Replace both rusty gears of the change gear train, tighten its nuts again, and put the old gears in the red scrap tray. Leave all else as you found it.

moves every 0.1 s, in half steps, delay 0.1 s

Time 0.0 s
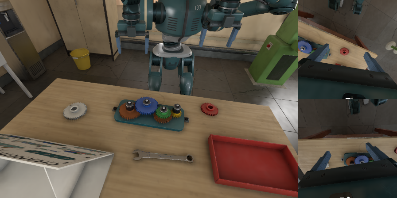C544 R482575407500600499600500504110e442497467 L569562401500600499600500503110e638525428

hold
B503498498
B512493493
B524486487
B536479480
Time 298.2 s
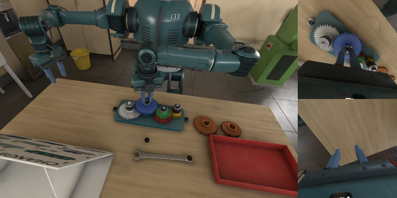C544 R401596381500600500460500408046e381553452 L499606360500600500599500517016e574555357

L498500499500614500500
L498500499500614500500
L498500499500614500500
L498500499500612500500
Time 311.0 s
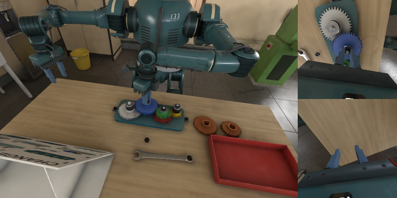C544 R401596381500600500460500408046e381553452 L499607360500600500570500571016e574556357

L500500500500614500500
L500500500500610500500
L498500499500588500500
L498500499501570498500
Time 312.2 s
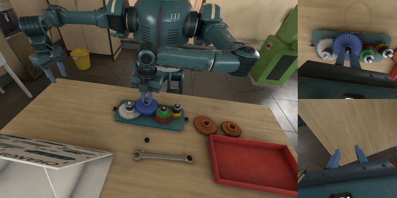C544 R401596381500600500460500408046e381553452 L499607360500600500595500468016e574555357

hold
L500500500500498500515
L500496500500498500514
L500478500502494501500
L500460497500484500515
L500460478500450500500
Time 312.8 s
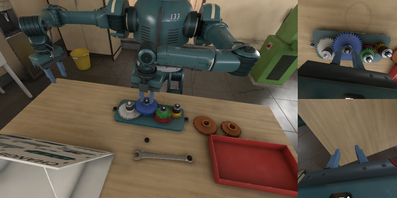C544 R401596381500600500460500408046e381553452 L499605360500600500595500470030e574554357

L502474462500416500500
L502496452500396500500
L502516452500390500500
L502524455500392500500
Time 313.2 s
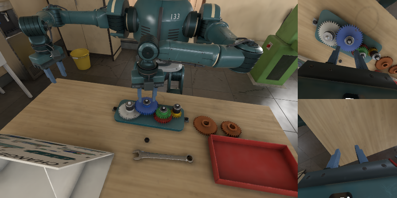C544 R401596381500600500460500408046e381553452 L499600352500600500595500532044e574552357

L502524455498390499500
L501524457500390497500
L501522457500392500500
L501522457500392500500
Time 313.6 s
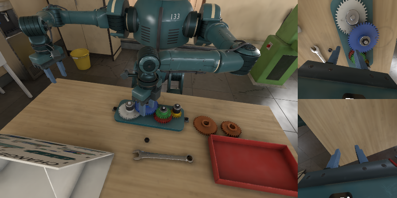C544 R401596381500600500460500408046e381553452 L499605344500600500552499586044e573554357

L504524456498390499500
L502524455498390499500
L500524454498394499500
L500526451498394499500
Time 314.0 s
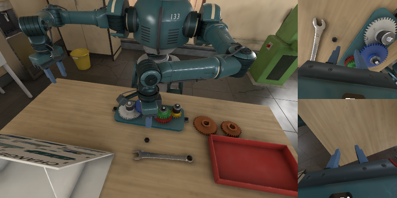C544 R401596381500600500460500408046e381553452 L499610335500600501475500597044e571556357

L502526452498404499500
L501520460499426502500
L503514471499452502500
L502506487498478499500
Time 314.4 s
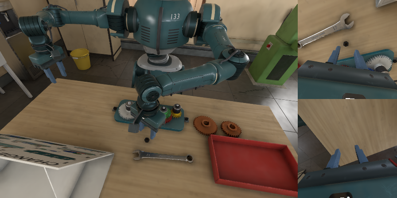C544 R401596381500600500460500408046e381553452 L500615325500600501419500559044e568559357

L499502494
L498500499500500500500
hold
hold
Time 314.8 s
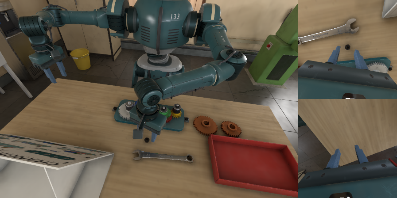C544 R401596381500600500460500408046e381553452 L500616323500600500414500551044e567559357

L497518500500500500486
L496534499
L498538499
L500526500
